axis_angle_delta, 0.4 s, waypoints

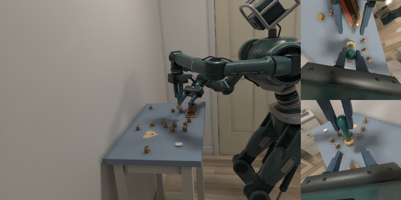R 478 -39 87, 57 68 -45, 77 -64 -1, 55. L 511 3 142, 1 0 -100, -64 77 0, 25. Base. Camera 541 1326 503, 9 -96 -27, -99 -7 -10

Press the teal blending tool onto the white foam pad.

right position: 0.0 0.0 0.0
left position: 0.0 0.0 0.0; gripper: 0.0
base: 0.0 0.4 1.2
